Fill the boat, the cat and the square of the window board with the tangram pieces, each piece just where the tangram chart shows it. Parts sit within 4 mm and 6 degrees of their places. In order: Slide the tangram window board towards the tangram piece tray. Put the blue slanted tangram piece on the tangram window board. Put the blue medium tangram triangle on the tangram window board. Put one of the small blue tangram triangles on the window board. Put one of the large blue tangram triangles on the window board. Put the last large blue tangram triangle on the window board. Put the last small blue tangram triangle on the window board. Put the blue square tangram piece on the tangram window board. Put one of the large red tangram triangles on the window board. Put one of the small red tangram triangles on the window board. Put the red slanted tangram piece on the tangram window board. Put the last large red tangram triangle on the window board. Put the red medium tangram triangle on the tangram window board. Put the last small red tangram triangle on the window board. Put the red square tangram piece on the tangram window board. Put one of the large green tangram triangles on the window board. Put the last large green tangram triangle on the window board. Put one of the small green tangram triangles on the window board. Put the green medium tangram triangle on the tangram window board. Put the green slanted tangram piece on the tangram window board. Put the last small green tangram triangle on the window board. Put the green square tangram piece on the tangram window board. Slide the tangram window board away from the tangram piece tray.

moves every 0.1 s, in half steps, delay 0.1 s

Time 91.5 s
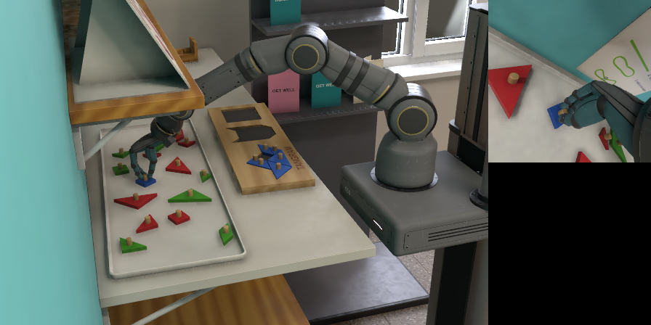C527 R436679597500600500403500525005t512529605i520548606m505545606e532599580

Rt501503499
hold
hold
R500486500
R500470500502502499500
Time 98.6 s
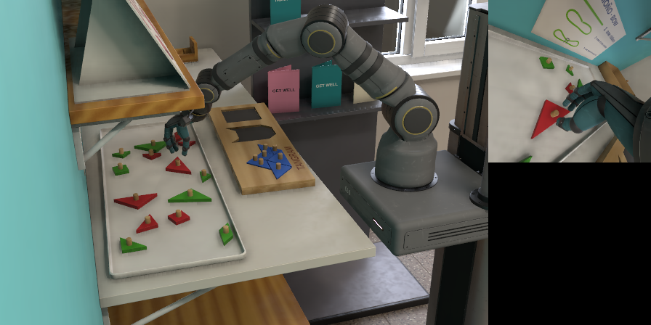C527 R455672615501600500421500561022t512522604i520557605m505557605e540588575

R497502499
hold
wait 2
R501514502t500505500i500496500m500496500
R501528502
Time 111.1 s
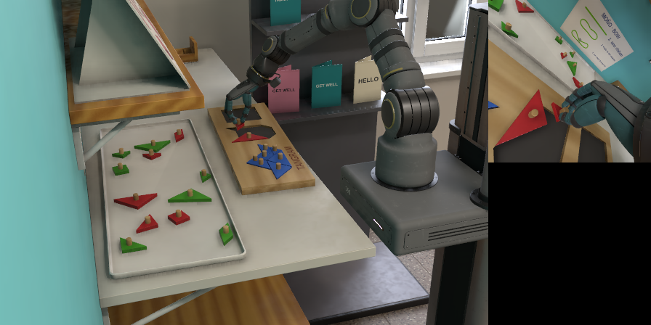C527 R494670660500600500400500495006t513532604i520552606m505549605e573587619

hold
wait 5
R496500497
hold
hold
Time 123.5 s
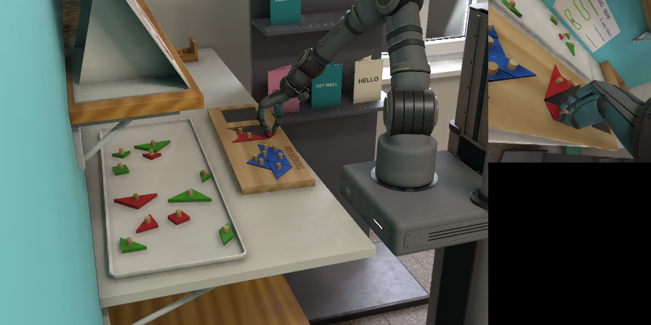C527 R515676659499600505402498519006t512529605i520547605m505548606e586580613

hold
hold
R499502498t500501500i500499500m500499500
Rt500499500i500501500m500501500
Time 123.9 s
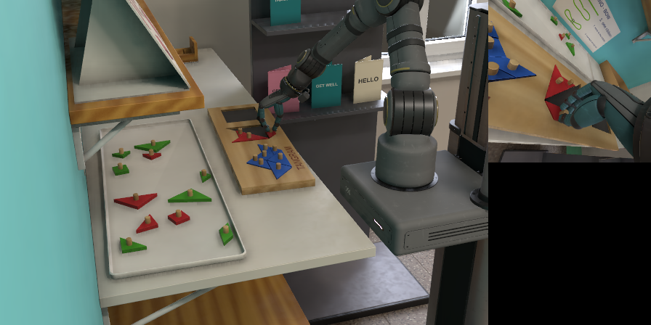C527 R515676659499600505402498519006t512529605i520547605m505548606e586580613

Rt500498500i500502500m500502500
R497500499t500498500i500503500m500502500
R497496499t500497500i500503500m500503500
R498486501t500494500i500507500m500505500
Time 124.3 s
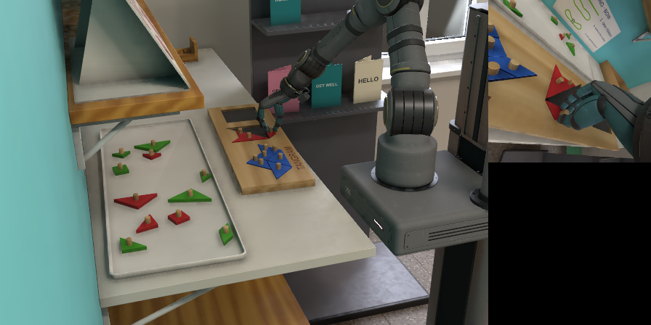C527 R515676659499600505402498519010t512527605i520549606m505550606e587580614

R497474499i500508500m500507500
R491462491m500505500
R481454478500496500500t501498500
R455454453497492499500
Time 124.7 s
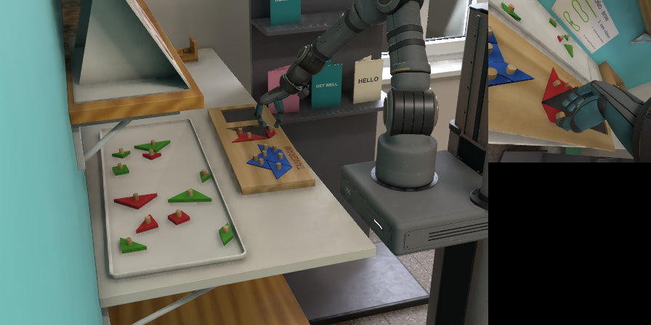C527 R514673659499600506402498519022t512522605i520557605m505557606e586579612

R431460427497488499500
R404472398497484499500
R385482378497482499500
R375492365499480498500
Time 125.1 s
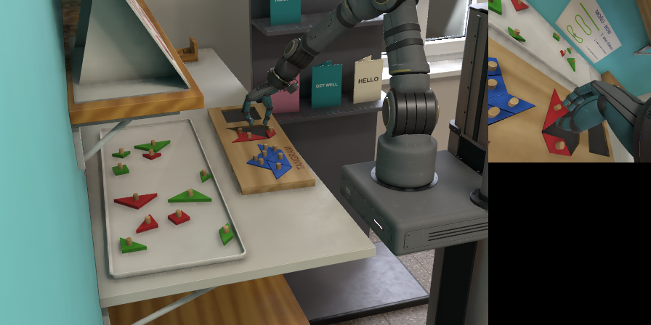C527 R504667648499600504401498513023t513521605i520557606m505557606e582576606

R370496361497480499500
R369498359497478499500
R368498360497478499500
R368498360497478499500
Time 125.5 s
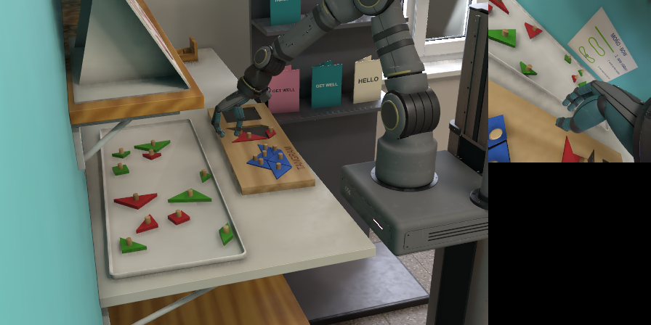C527 R485666627499600503400499502023t513521605i520557606m505557606e572575601

R369500359497478499500
R368500357498478501500
R368500357498478501500
R368504357498478501500
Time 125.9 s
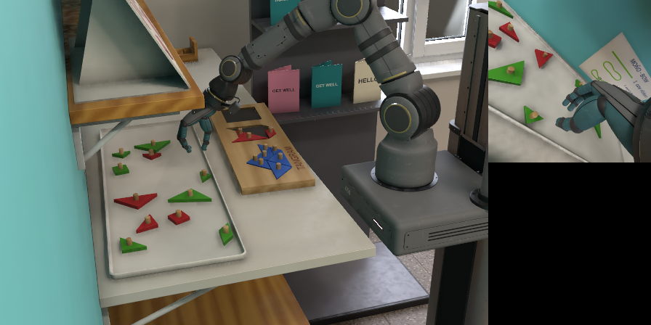C527 R462666603500600501401500489023t513521605i520557606m505557606e555580595

R372508360498480501500
R378516368498480501500
R390524378498482501500
R410528401498484501500
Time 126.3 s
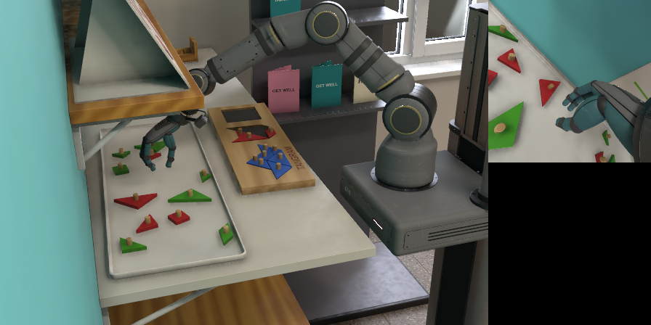C527 R443668582500600500402500479023t513521605i520557606m505557606e540590587

R433530426498488501500
R455524453
R474516475
R488508488
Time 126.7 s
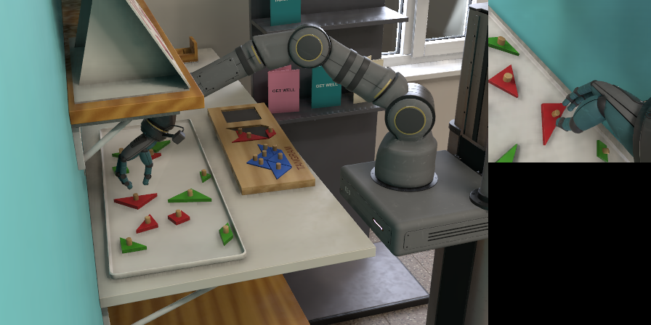C527 R435672572501600500403501474023t513521605i520557606m505557606e533599583

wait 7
R501498502
hold
hold
R502514504t500507500i500494500m500494500
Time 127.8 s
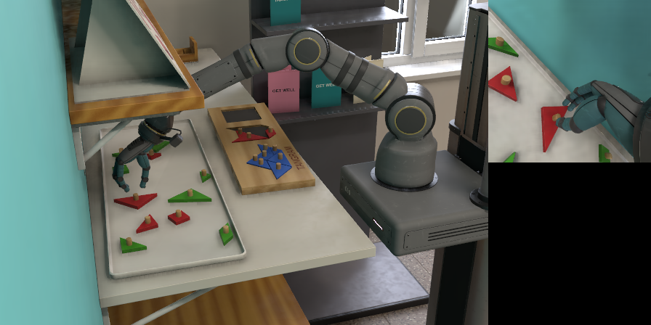C527 R434672572500600500404500474023t513521605i520557606m505557606e532599583

R501528506502498499500
R501538506i500494500m500494500
R500536504t500506500i499494500m500494500
R501526502t500505500i500494500m500494500
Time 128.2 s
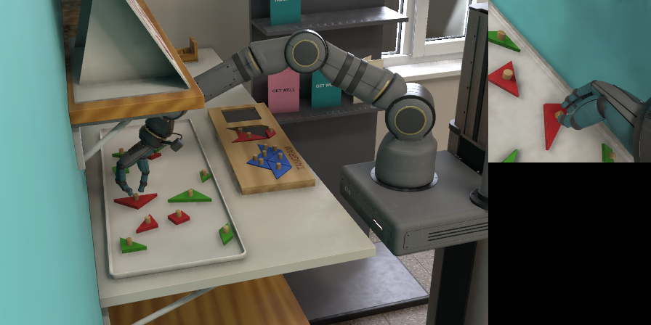C527 R434676573500600500404500473011t513528605i520551606m505551606e532600584

R500514500t500505500i500494500m500494500
Rt500502499i500498499m500498499
R500504500t500503499i499498499
hold
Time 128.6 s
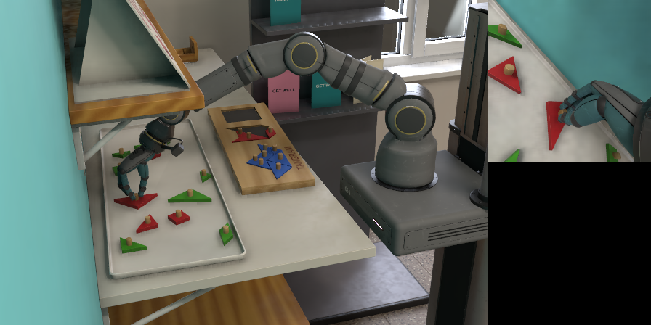C527 R434678573500600500404500473005t513529605i521548606m505547606e531602584

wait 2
R500488500
R501472502
R507454510
R515442522
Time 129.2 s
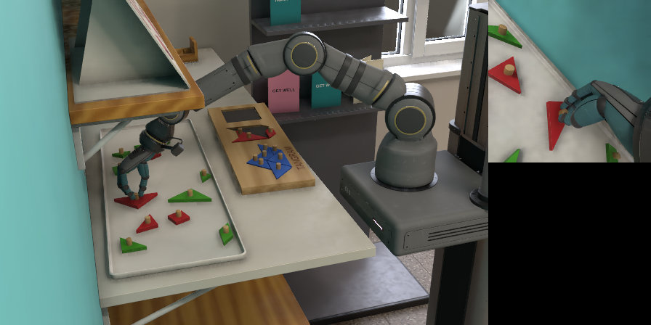C527 R434677573501600500404501473005t512529605i520548606m505547605e532600584

R533444551
R553452581500502500500
R575466613
R590478634
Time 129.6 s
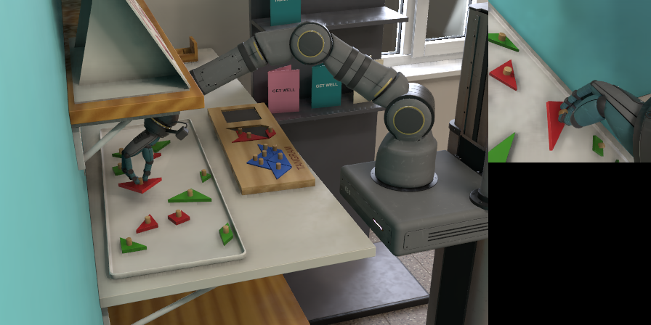C527 R439669580500600500404500473005t512529605i520548606m505547605e538593589

R597488646500502500500t501504499
R602494651
R603498652
R603500652499502498500
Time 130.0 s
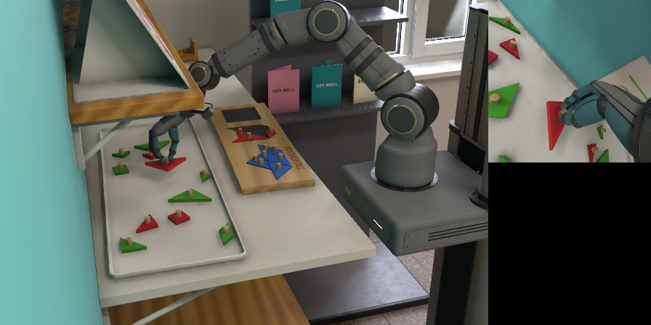C527 R454667602500600501403500474005t513530605i520548606m505547605e550587601

R602500651
R602500651499502498500
R602498651
R603500652500502500500
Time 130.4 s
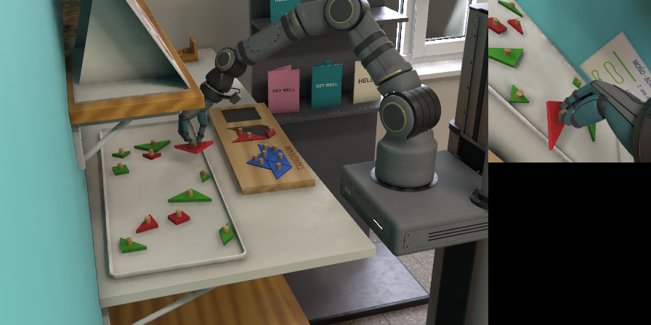C527 R467667623500600500403500475005t513530605i520548606m505547605e558585608

R603502652
R602504651500502500500
R596508643e548534552
R587510629e540538550
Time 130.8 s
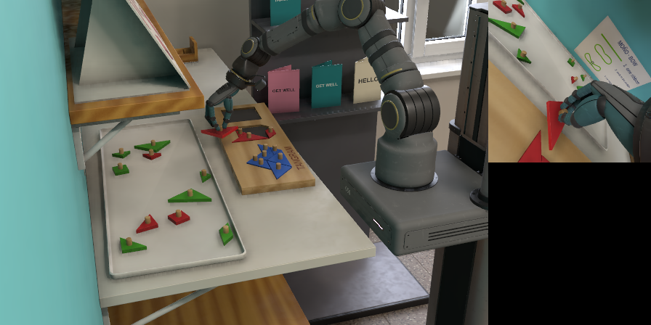C527 R483667646500600500403500476005t513530605i520548606m505547605e567587616

R571514606
R554514580
R533512551
R518508529502502499500
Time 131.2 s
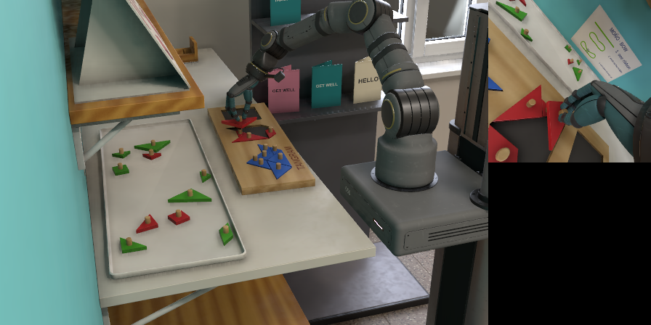C527 R495669664500600500403500476005t513530605i520548606m505547605e573593623

hold
R503502505
hold
hold
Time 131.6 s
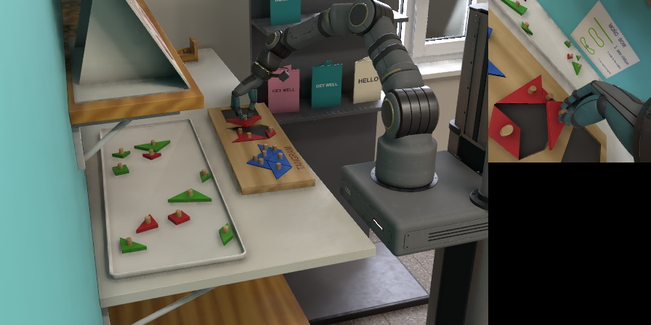C527 R497670668500600501403500477005t513530605i520548606m505547605e573594625

hold
hold
hold
R498500496
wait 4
